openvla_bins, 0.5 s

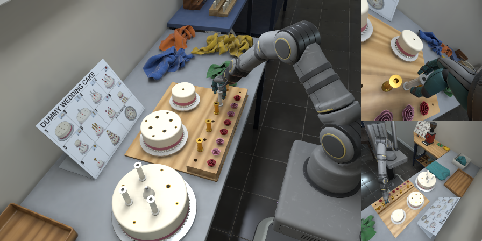R 168 -114 1202, 11 70 71, -50 -57 65, 36, tips 13 15 104, 20 63 105, 5 64 105. Base. Camera 902, -11 -70 -71

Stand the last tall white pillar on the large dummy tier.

129 135 135 128 128 128 68 128 133 128 128 124 128 128 124 128 128 128 128
